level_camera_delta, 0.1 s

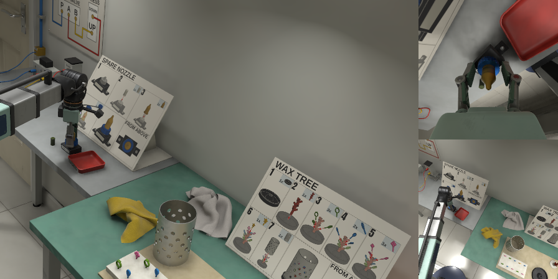R -347 878 1463, 0 100 0, 5 0 -100, 55. Camera 922, 8 47 88, 98 -17 0

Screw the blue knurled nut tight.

R500500500500471500475
